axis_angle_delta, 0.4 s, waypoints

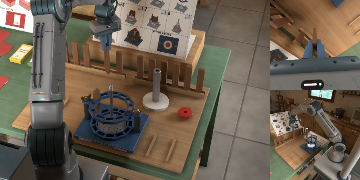R 644 74 207, 0 0 -100, -77 64 0, 11. Base. Camera -614 -482 1186, 71 25 -66, 33 -94 1

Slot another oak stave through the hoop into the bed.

position: -7.3 -2.6 3.2; rotation: -0.01 0.01 -1.00 37.2; gripper: 0.0
base: 0.0 0.0 0.0
